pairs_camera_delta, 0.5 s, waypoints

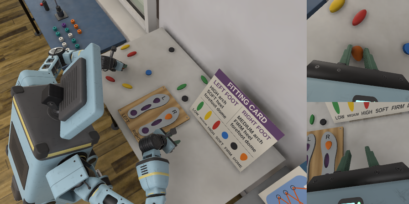R 101 175 1211, 55 1 83, 63 65 -42, 39. L -192 -235 1579, 38 -8 92, 83 47 -30, 32. Base. Camera 1237, -3 -52 -85

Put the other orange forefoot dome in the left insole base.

R: position x=+0 y=+0 z=+0 | L: position x=+33 y=+12 z=-66 rotation rx=+0.1 ry=+3.9 rz=+6.3 grip=-9 | base forward=+0 left=+0 turn_left=+0.0
